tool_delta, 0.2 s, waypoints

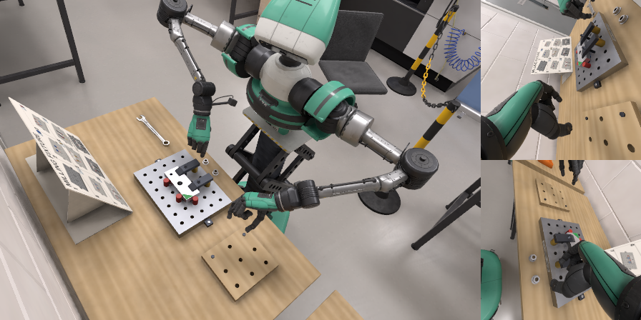R -13 866 795, 0 100 8, 0 8 -100, 23, tips 15 21 124, 15 73 125, 7 43 74, -10 40 66, -22 39 60. L 116 820 476, -42 82 -39, 86 22 -46, 32, tips 15 -14 124, 15 -79 125, 6 -44 74, -10 -40 66, -21 -39 60. Base. Camera 970, 11 75 65, 99 -14 0

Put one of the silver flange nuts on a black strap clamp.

R503496502498502481501t500500500i500500500m500500500r500500500l500500499 L500500500500500500499t500499500i500500500m500500500r500500500l500500500 B500500500
